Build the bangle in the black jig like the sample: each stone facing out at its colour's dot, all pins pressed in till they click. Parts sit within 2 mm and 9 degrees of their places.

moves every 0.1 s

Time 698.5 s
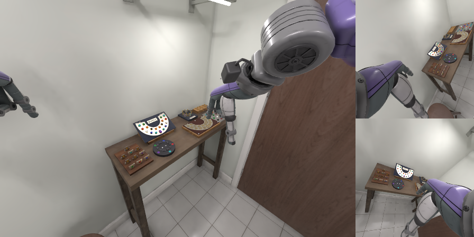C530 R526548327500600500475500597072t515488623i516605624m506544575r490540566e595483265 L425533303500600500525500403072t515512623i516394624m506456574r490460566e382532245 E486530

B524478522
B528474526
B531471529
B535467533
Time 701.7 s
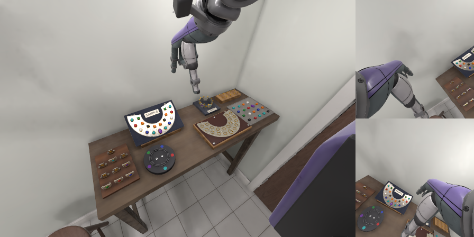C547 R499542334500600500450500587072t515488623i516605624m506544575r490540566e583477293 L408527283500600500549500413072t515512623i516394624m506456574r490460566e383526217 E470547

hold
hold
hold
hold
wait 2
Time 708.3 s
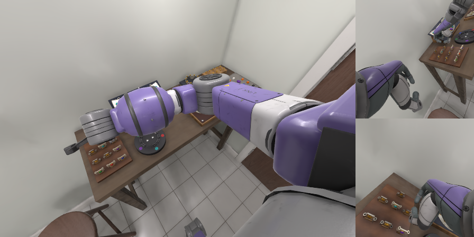C552 R435612320496600506446493584004t518533607i518560608m506543574r490540566e522563322 L388591258500600499517499401012t517473606i518437608m506456574r490460566e394527162 E466552

L495520495500504500500t501495500i501504500
L497509498t500495500i500502500
Lt500500499i501507497m500500499r500500499
Lt500502500i500501500m500500501r499500500
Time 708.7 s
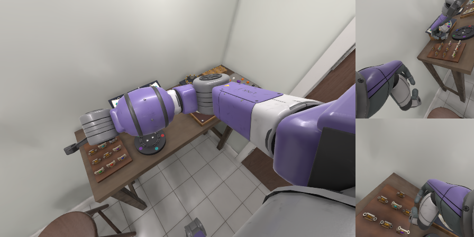C552 R435612320496600506446493584004t518533607i518560608m506543574r490540566e522563322 L387595257500600500514499401005t517469606i518442607m506457574r490460566e394528162 E466552

Lt500499500
Lt501492497i501505497m500500499r500499499
Lt500499500i500499500m499500500r501500500
Lt500500501
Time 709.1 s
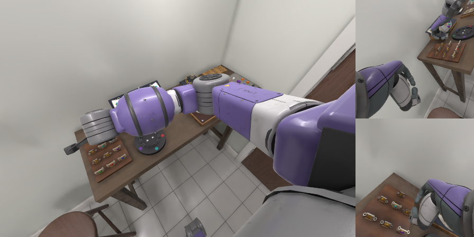C552 R435612320496600506446493584004t518533607i518560608m506543574r490540566e522563322 L387595257500600500514500401001t518466605i519442606m506457574r490460565e394528162 E466552

Lm500500501r500500501
Li499498501
hold
R500501500
R499506499
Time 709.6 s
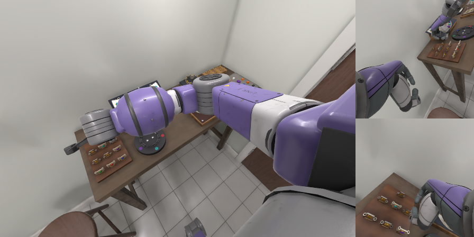C552 R435612320496600506446493584004t518533607i518560608m506543574r490540566e522563322 L387595257500600500514500401004t518467607i518439608m506457574r490460566e394528162 E466552

R499512499
R499516500
R500517500
R500517500
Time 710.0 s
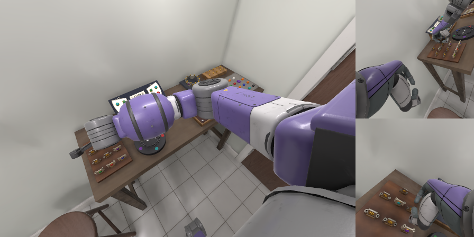C552 R435619319496600506446493584004t518533607i518560608m506543574r490540566e522566321 L387595257500600500514500401004t518467607i518439608m506457574r490460566e394528162 E466552

R500514499
R500508500
hold
R500501500
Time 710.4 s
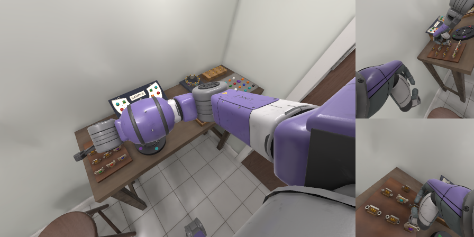C552 R435622319496600506446493584004t518533607i518560608m506543574r490540566e522567320 L387595257500600500514500401004t518467607i518439608m506457574r490460566e394528162 E466552

hold
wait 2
Rt500505499i500495500
hold
Rt500505500i500495500
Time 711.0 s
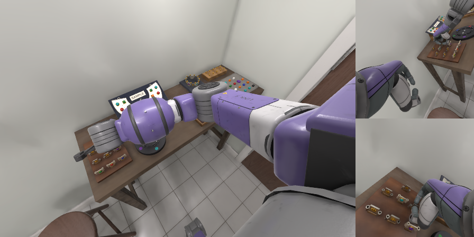C552 R435622319496600506446493584000t518536606i518557608m506543574r490540566e522567320 L387595257500600500514500401004t518467607i518439608m506457574r490460566e394528162 E466552

Rt500502500i501495500
Ri501495500
Rt500501500
Rt500499499i500499499
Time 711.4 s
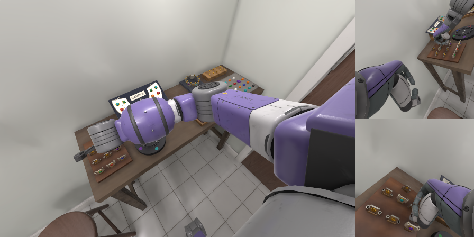C552 R435622319496600506446493584000t517538607i519552608m506543574r490540566e522568320 L387595257500600500514500401004t518467607i518439608m506457574r490460566e394528162 E466552

Rt500503497i500497497m500500498r500500498
Rt501506495i501494495m500500497r500500497
Rt501508496i501493496m500500497
R500494500i501492496m500500497r500500497
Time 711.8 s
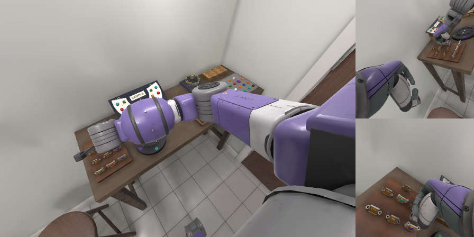C552 R435622319496600506446493584000t518538605i519552607m506543572r490540564e522567320 L387595257500600500514500401004t518467607i518439608m506457574r490460566e394528162 E466552

R500485500m500500497r500500497e499491505
R503476501500494500500t501508496m500500497e506484510
R508472502500484500500t501509496m500500497r500500497
R513476504500473500500
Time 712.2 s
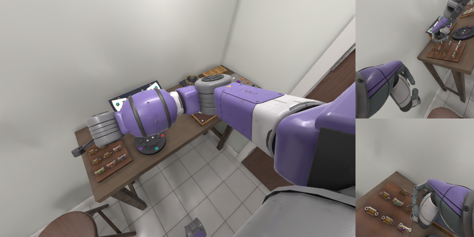C552 R436614320495600506438493578000t517538606i524550607m506543568r490540561e525562324 L387595258500600500514500401004t518467607i518439608m506457574r490460566e395528162 E466552

R516485505500464500500t503509495i497493495m500500497r500501497 L501500500
R517495505500459501500e544476515
R516499504500457501500t504509495i498492495m500500497r500501498e538472512
R515500504500458501500
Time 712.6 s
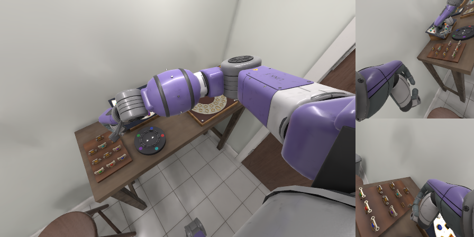C552 R442610321493600503407492535000t517538606i519551608m506543565r490541558e541553329 L387595257500600500514500401004t518467607i518439608m506457574r490460566e394528162 E466552

R512499504499462501500
R510501504499466500500m500501499r500501499
R509500505499468501500
R508500505499469501500
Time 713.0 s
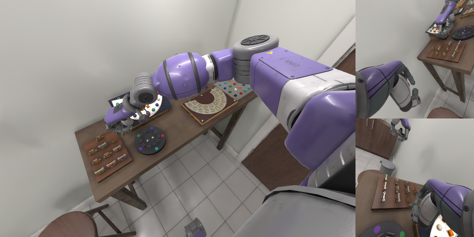C552 R447610322492600499401492486000t517538606i519551608m506544563r490542556e545543332 L387595258500600500514500401004t518467607i518439608m506457574r490460566e394528162 E466552

R508500504500469501500e498513498
R509500503500463500500e491522495
R511501502499459500500e483520495
R511499503498456501500e473511496
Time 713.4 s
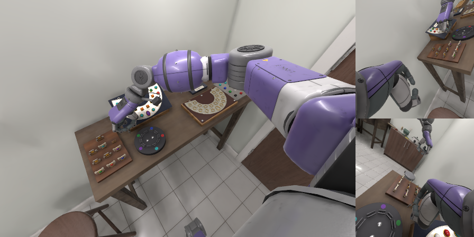C552 R450610324493600494420491441000t517538606i519551608m507544563r490543556e542549331 L387595258500600500514500401004t518467607i518439608m506457574r490460566e394528162 E466552

R511501503499456501500e466506497
R511499504500456500500e460500496
R512499503500457500500e457497495
R513500503500456499500e456494492
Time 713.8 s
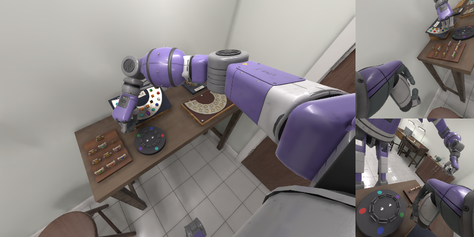C552 R455610325496599489468489406000t517538606i519551608m507544563r490543556e527550329 L387595257500600500514500401004t518467607i518439608m506457574r490460566e394528162 E466552

R513501504500457499500e457492490
R514502505500458499500e460492489
R515505505500460499500
R515512504501464498500
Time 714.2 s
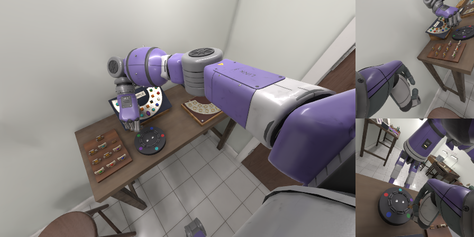C552 R461611327503599488526487404000t517538606i519551608m507544563r490543556e512548325 L387595257500600500514500401004t518467607i518439608m506457574r490460566e394528162 E466552

R512518503501472498500
R507518502501484499500
R502514502
R501508501
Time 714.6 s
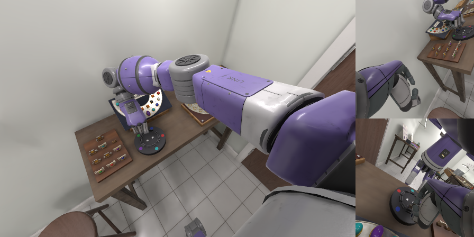C552 R465617328507599489549487414000t517538606i519551608m507544563r490543556e507551321 L387595258500600500514500401004t518467607i518439608m506457574r490460566e394528162 E466552

R500503500501500499500
R500500500
hold
hold
hold
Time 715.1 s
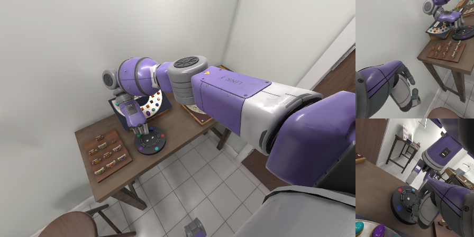C552 R465618328507599490549488414000t517538606i519551608m507544563r490543556e506551321 L387595257500600500514500401004t518467607i518439608m506457574r490460566e394528162 E466552

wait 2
R500501501500500501500
R501502501499500501500
R501504501499500501500
R500506500
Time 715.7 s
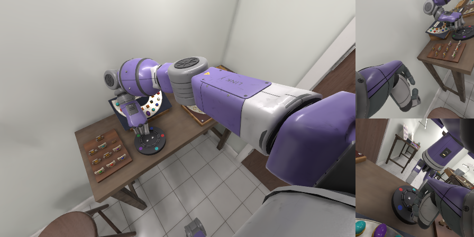C552 R465619328506599489549487414000t517538606i519551608m507544563r490543556e506551321 L387595257500600500514500401004t518467607i518439608m506457574r490460566e394528162 E466552

R500506500
R500506500
R500504500
R500502500
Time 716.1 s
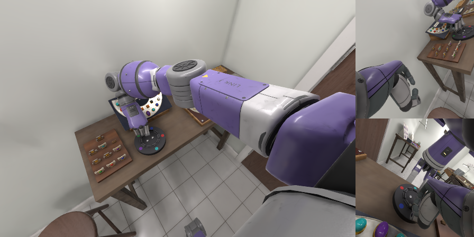C552 R465621328506599489549488414000t517538606i519551608m507544563r490543556e505553320 L387595258500600500514500401004t518467607i518439608m506457574r490460566e394528162 E466552

R500500500
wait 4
Rt504509496i502491494m500501499
Rt503508497i502492495
Rt501503499i500497498m499500500
